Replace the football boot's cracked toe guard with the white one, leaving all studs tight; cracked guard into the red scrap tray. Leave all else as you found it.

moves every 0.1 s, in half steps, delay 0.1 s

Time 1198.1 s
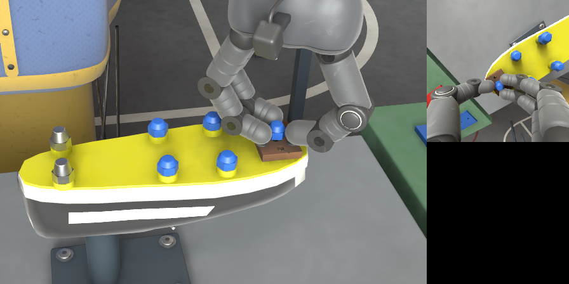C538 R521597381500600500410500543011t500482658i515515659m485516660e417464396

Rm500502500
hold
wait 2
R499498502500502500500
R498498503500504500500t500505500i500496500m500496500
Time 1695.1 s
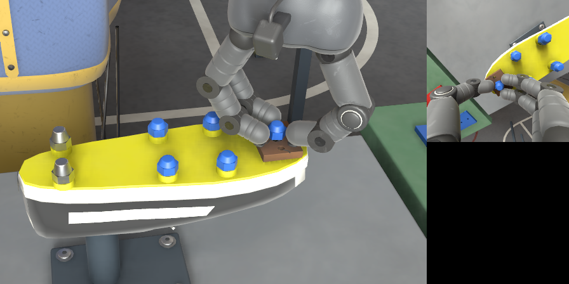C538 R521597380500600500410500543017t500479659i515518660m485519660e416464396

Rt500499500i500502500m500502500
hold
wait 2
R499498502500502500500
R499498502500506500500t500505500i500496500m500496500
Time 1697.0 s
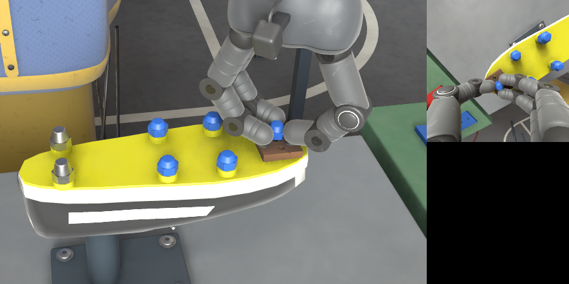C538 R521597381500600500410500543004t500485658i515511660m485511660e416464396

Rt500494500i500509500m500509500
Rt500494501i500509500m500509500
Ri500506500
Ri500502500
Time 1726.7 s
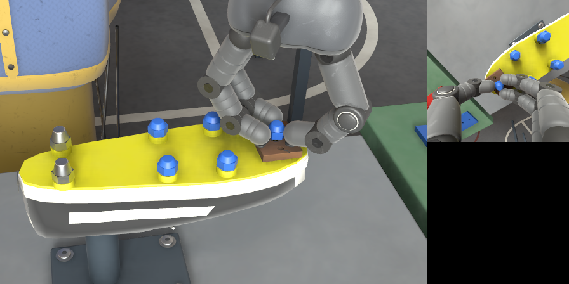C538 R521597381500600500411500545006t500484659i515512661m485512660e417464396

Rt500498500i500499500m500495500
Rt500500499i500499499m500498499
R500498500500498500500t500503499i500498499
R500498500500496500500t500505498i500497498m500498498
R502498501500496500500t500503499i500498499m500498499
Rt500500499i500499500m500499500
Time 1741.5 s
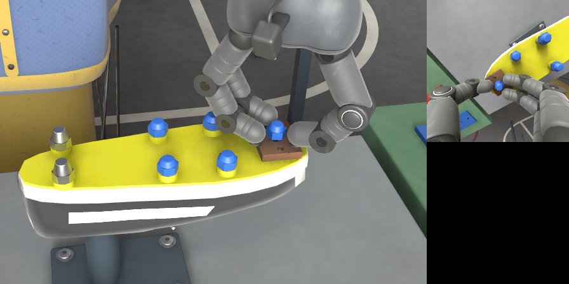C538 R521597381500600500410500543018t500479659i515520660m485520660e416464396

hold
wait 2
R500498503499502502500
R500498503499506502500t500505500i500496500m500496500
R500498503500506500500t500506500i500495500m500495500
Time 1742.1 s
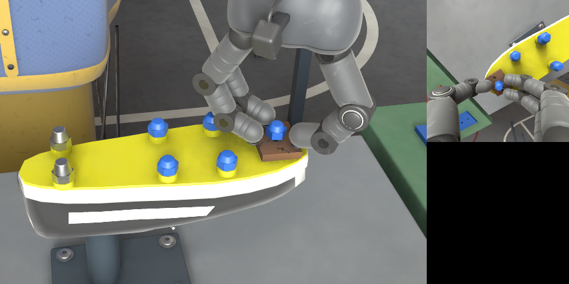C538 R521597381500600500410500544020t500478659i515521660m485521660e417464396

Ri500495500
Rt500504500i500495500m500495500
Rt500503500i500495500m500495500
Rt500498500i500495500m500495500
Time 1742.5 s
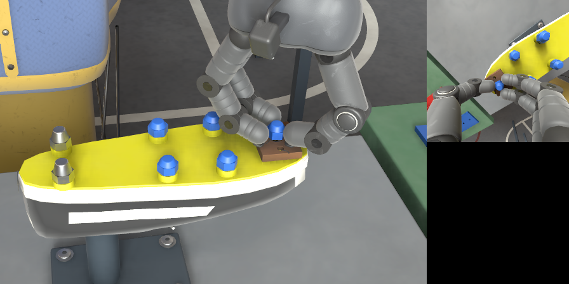C538 R521597381500600500411500546007t500484659i515514660m485514660e416464396

R500498503i500495500m500495500
Ri500499500m500495500
Rm500495500
R502498501500496500500t500503499i500498499m500499499
R502498501500494500500t500505498i500496498m500498498
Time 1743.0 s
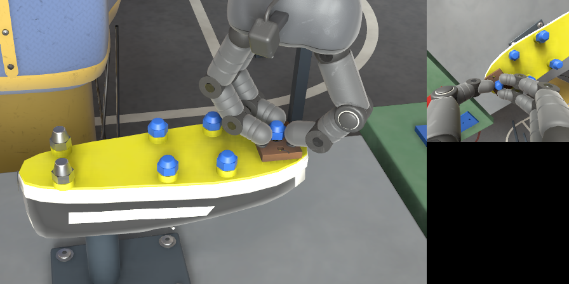C538 R520597381500600500411500545007t500482659i515512661m485510661e416464396

Rt500505498
R502498501500498500500t500501499i500499499m500501499
Rt500497500i500505500m500506500
Rt500494501i500509500m500509500
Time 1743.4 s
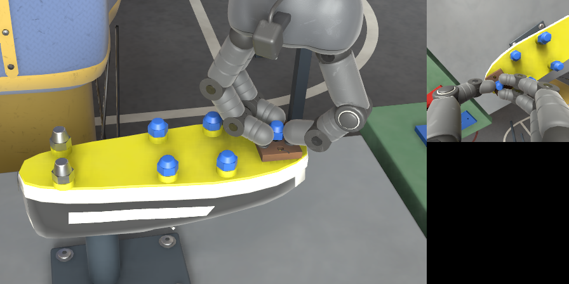C538 R521597381500600500410500543005t500484658i515511660m485512660e417464396

Rt500494501i500509500m500509500
hold
Rm500502500
Ri500501500
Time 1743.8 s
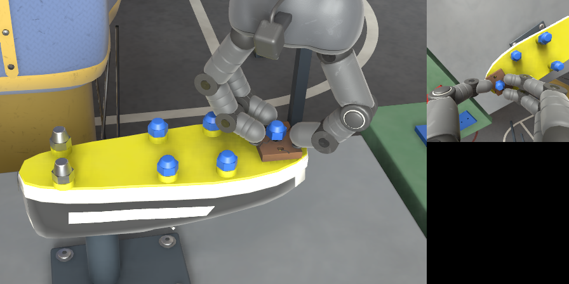C538 R521597381500600500410500543020t500478659i515521660m485521660e417464396

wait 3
R499498502498502499500
R498498503498506499500t500505500i500495500m500496500
R498498503500506500500t500506500m500495500
Ri500494500m500495500
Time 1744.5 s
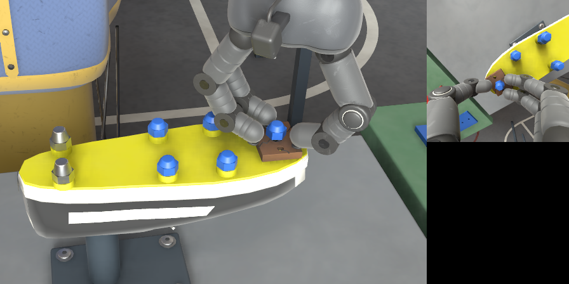C538 R521597381500600500411501545017t500480659i515519661m485519660e416464395

Rt500504500i500494500m500495500
Rt500503500i500494500m500495500
R499498502t500498500i500494500m500495500
Ri500498499m500495500
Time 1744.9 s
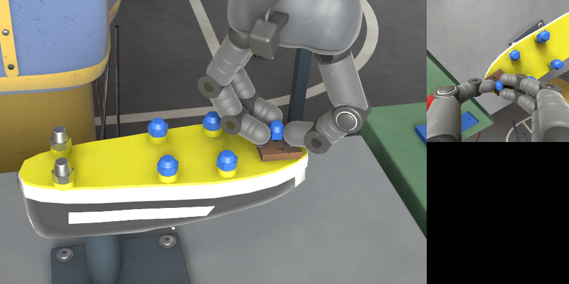C538 R521597381500600500411500546006t500484659i515512661m485513660e416464395

Rt500498499i500500499m500495499
Rt500502499i500498499m500499499
Rt500504498i500497498m500499498
R502498501500498500500t500506498i500495498m500497498
R502498501500496500500t500504499i500497499
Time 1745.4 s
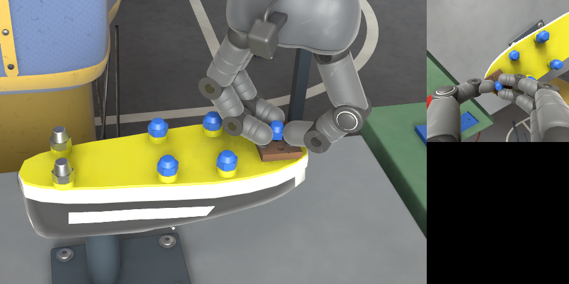C538 R520597381500600500411500546005t500484658i515510660m485511660e416464395

R500498503500494500500t500503499i500497499
Rt500501499i500499499m500498499
Rt500499500i500500499m500501500
Rt500498500i500502500m500502500
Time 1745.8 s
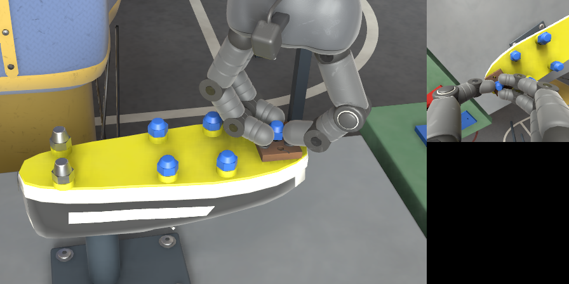C538 R520597381500600500410500543006t500483659i515511660m485512660e416464396

Rt500497500i500503500m500503500
Rt500496500i500504500m500504500
Rt500494500i500509500m500508500
Rt500497500i500509500m500508500
Ri500506500m500505500
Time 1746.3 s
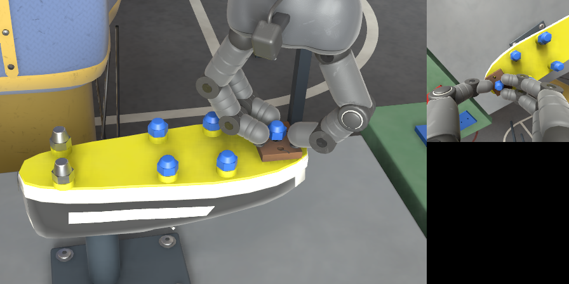C538 R521597381500600500410500543017t500478659i515517660m485518660e416464396

hold
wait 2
R499496502500502500500e503498505
R500496500500506500500t500506500i500496500m500496500e503500502
Rt500507500m500495500
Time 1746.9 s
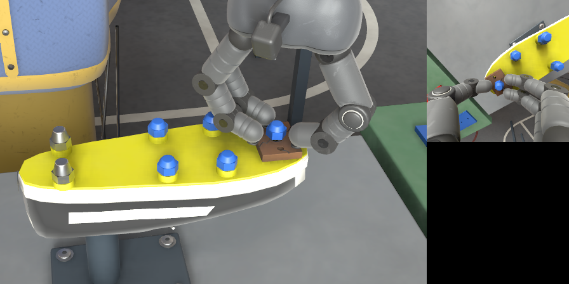C538 R520597381500600500410500543021t500478658i515521660m485521660e416464396

R499498502500504500500i500495500m500495500
R499498502t500503500i500495500m500495500
Rt500498500i500495500m500495500
Ri500495500m500495500
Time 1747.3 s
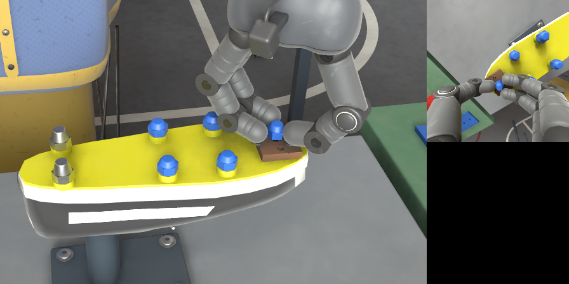C538 R521597380500600500411500546009t500484659i515516660m485515660e416464396

Ri500495500m500495500
Ri500495500m500494500
R502498501500498500500i500499500m500494499
R502498501500496500500t500502499i500500499m500498498
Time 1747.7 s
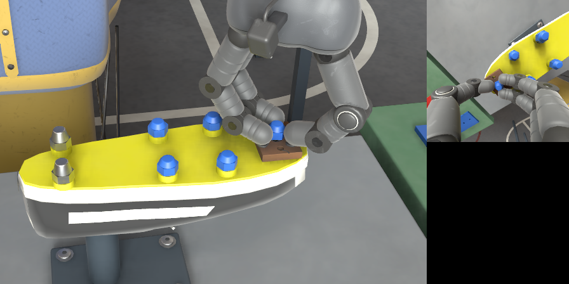C538 R520597381500600500411500546006t500482659i515510660m485511661e416464396

R502500501500494500500t500504498i500499498m500498497
Rt500505498i500498498m500497497
R502498501499496502500t500502499i500501499m500500498
Rt500497501i500506501m500506500
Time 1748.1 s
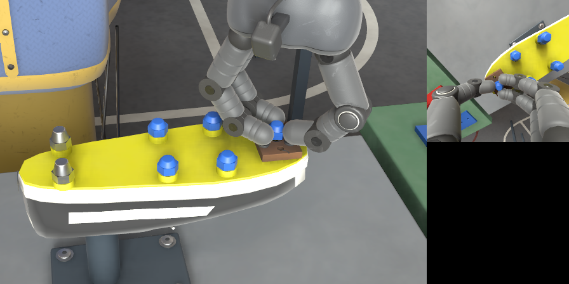C538 R521597381500600500410500543004t500484658i515511659m485511660e416464396

R499496502498500499500t500494501i500509501m500509500
R499498502t500494501i500509501m500509500
R499498502500500500500
Ri500502500m500502500
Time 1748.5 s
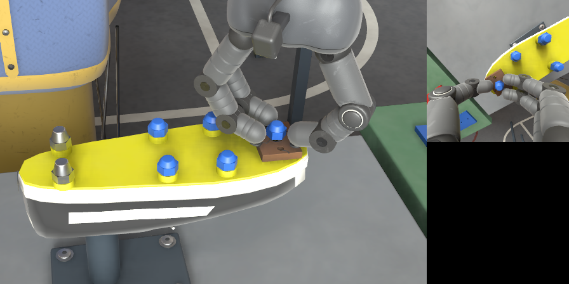C538 R521597380500600500409500542019t500479659i515520660m485520660e417463397

hold
hold
hold
R500498503500504500500
R500498503500508500500t500505500i500496500m500496500
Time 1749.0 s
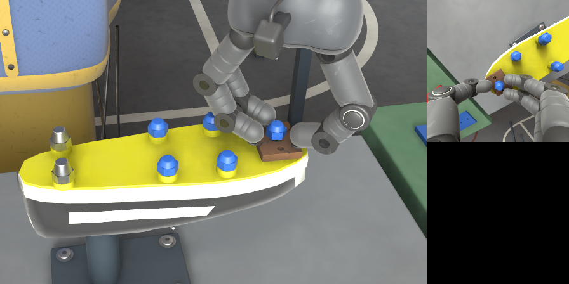C538 R521597380500600500410500543021t500478659i515521660m485521660e417463397

R500498503500508500500t500506500i500495500m500495500
Ri500495500
Rt500504500i500495500m500495500
Rt500503500i500495500m500495500
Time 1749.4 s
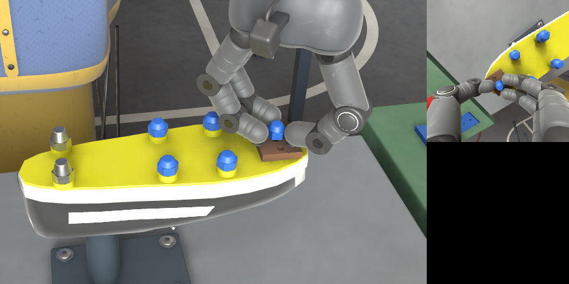C538 R521597381500600500412500547010t500483659i515516660m485516660e417464396

Rt500503500i500495500m500495500
Rt500498500i500498500m500495500
Ri500500499m500495500
R499498502500498500500m500495499
R499498502500496500500t500503499i500498499m500499499
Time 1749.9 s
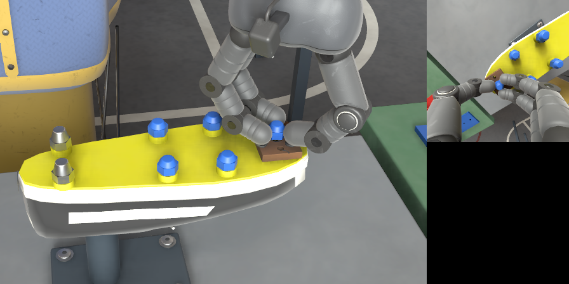C538 R521597381500600500411500547006t500483659i515513661m485511661e417464396

R500498503500494500500t500505498i500496499m500499498
R502498501500494500500t500506498i500496499m500498498
Rt500502498i500499499m500501499
Rt500497500i500505500m500506500
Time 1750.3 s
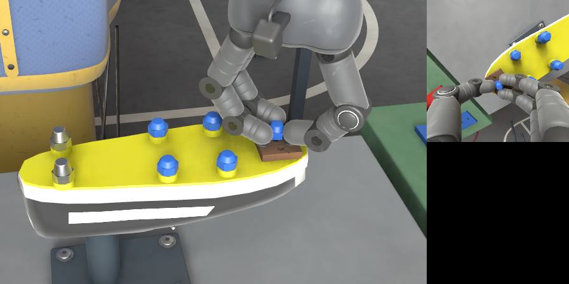C538 R521597381500600500410500543004t500485659i515512660m485511660e417463397

Rt500493500i500508500m500509500
Rt500493500i500508500m500509500
hold
Rm500502500
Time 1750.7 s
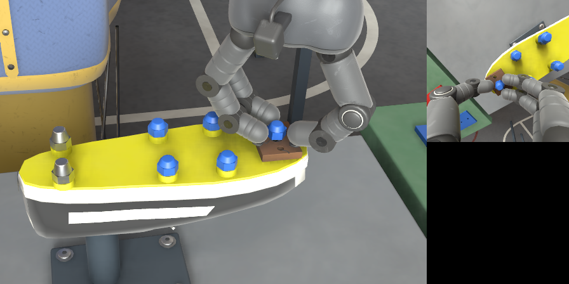C538 R521597381500600500410500543018t500479658i515519660m485520660e417463397

hold
hold
Rt500501500
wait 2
R499498502500502500500
R499498502500506500500t500504500i500496500m500496500
Rt500505500i500495500m500495500
